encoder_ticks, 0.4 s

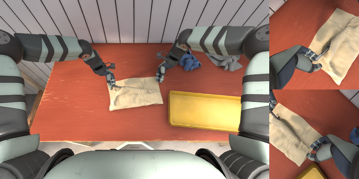R joints 109 22 43 83 41 -35 -22, 480 -129 935, -69 21 -69, 72 14 -68, 20, tips 12 23 105, 17 56 105, 3 56 105, -11 56 102. L joints 107 25 44 91 38 -22 -20, 460 121 906, -63 -20 -75, -77 15 62, 20, tips 12 -23 105, 18 -56 105, 3 -56 106, -10 -56 102. Torso joints 801. Base. Head 0 62. Camera 120 0 1515, 47 0 -88, 0 -100 0
3286,2298,2533,2987,2510,1655,1795,20,12,23,105,17,56,105,3,56,105,-11,56,102,3262,2336,2549,3089,2479,1799,1815,20,12,-23,105,18,-56,105,3,-56,106,-10,-56,102,801,0,0,2048,2049,2753

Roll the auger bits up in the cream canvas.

3286,2298,2533,2987,2510,1655,1796,20,12,23,105,18,55,105,3,55,105,-11,57,102,3245,2335,2543,3083,2444,1867,1801,19,12,-23,105,18,-56,105,4,-56,106,-10,-56,102,801,0,0,2048,2050,2752
